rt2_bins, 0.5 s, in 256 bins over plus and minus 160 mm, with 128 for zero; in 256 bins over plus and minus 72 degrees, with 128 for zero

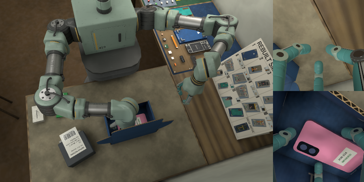R 501 -22 870, 0 0 -100, 0 100 0, 93, tips 0 -54 146, 47 27 146, -48 28 146. L 469 283 974, 6 -5 -100, 0 100 -5, 33, tips 0 24 146, 21 -12 147, -21 -12 146. Base. Camera 710 -94 1769, -38 18 -91, 29 96 7

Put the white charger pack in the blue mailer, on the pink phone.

0 114 114 189 128 128 128 82 128 128 128 129 128 128 128 127 128 128 128 128 128 128 128 196 128 128 128 128 128 128 128 128 128 128 128 128
